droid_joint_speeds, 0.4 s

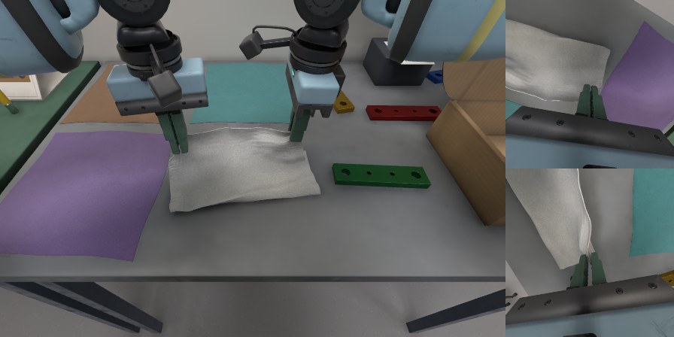R joints 141 23 -99 89 107 -85 -27, 541 -74 65, 0 6 -100, 100 4 1, 9. L joints 135 30 -89 98 106 -96 -101, 500 115 75, -8 -2 -100, -18 98 0, 2. Torso joints 311. Base. Head 0 50. Camera 221 0 347, 64 0 -77, 0 -100 0

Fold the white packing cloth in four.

[0.13, 0.09, 0.11, 0.25, 0.12, -0.11, 0.13, 0.94, 0.16, 0.07, 0.01, 0.19, 0.17, -0.01, 0.36, 0.96, -0.003, 0.000, 0.000, 0.000, 0.00, 0.00]
